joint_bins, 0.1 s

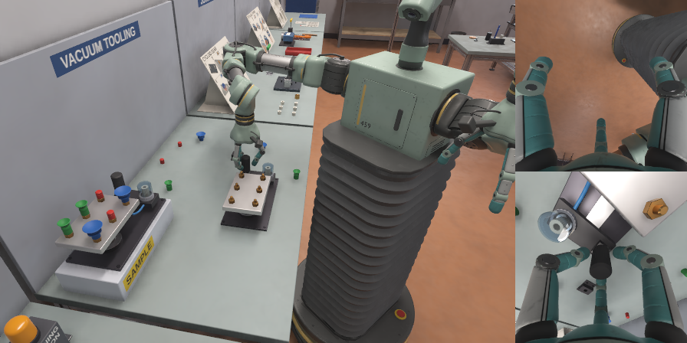R joints 97 68 -102 133 -123 101 -107, 354 -305 89, 0 0 -100, 78 -63 0, 40, tips 0 -28 147, 25 14 147, -24 14 146. L joints 133 69 -85 128 -110 151 -84, 268 325 346, 0 0 -100, 0 -100 0, 142, tips 0 82 147, 71 -41 147, -71 -41 147. Torso joints 377. Base. Camera 904 443 700, -51 -64 -57, -78 62 1

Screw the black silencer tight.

128 128 128 128 128 128 128 56 128 130 128 126 127 128 131 126 128 128 128 128 128 128 128 128 255 128 128 128 128 128 128 128 128 128 128 128 128 128
